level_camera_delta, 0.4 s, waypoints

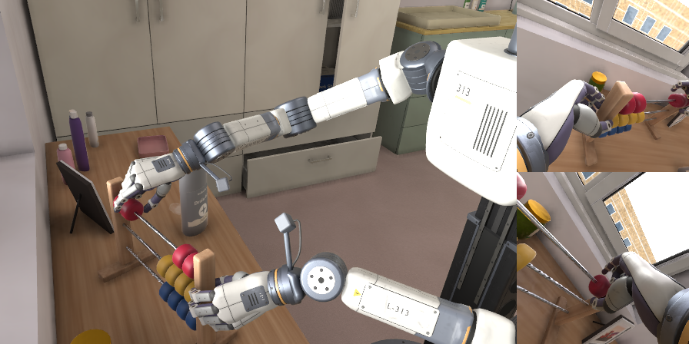R -245 536 757, -55 83 1, -66 -43 -62, 37, tips 15 11 124, 15 82 125, 6 44 71, -10 42 62, -22 40 56. L -69 575 567, -58 53 61, 72 0 69, 31, tips 15 -24 124, 21 -69 125, 4 -70 125, -13 -65 121, -27 -66 109. Camera 749, 2 50 87, 100 -4 0

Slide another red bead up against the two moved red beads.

R607500387477486478499t500500500i500500500m500500503r500499504l500499504 L500500500500500500485t500486497i500509498m501502500r500502500l500500500
